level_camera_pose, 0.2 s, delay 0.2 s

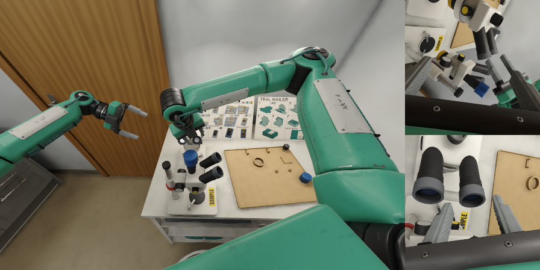R -29 381 400, 23 91 35, 87 -35 34, 55. L -269 364 450, 86 50 -3, 49 -83 25, 110. Base. Camera 691, 0 68 73, 100 0 0
R493595350523591535587465534055 L433591362586550497549417525110 B500500500

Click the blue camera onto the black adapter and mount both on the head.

R496593348524592533587465535063
